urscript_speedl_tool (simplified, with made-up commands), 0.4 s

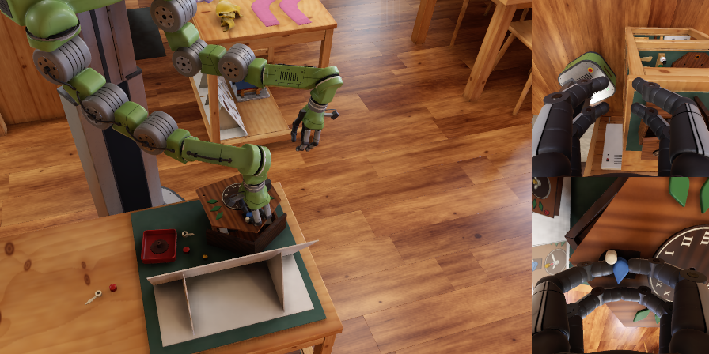R 0 1161 962, 2 100 10, -53 -7 84, 12, tips 18 -13 130, 18 15 131, -18 5 129, -18 -5 129. L 152 1134 1255, -24 97 -6, 28 1 -96, 27, tips 18 21 147, 18 -22 146, -18 -22 146, -18 22 146. Base. Camera 1277, 2 72 69, 100 -3 0

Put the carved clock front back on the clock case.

right: speedl(in_tool([0.001, 0.000, 0.004, 0.01, -0.01, -0.01]), a=5)
right: rq_move(255)
right: set_thumb([0.000, 0.000, 0.000])
right: set_index([0.000, 0.000, 0.000])
right: set_middle([0.000, 0.000, 0.000])
right: set_ring([0.000, 0.000, 0.000])
left: speedl(in_tool([0.000, 0.000, 0.000, 0.00, 0.00, 0.00]), a=5)
left: rq_move(200)
left: set_thumb([0.000, 0.000, 0.000])
left: set_index([0.000, 0.000, 0.000])
left: set_middle([0.000, 0.000, 0.000])
left: set_ring([0.000, 0.000, 0.000])
set_base([0.000, 0.000, 0.000])
